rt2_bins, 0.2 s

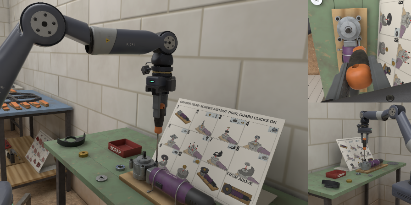R 613 82 247, 1 0 -100, 78 63 1, 31. Camera 348 -617 411, 32 93 -17, 95 -32 6

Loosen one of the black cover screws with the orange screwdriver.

0 129 129 128 126 129 218 254
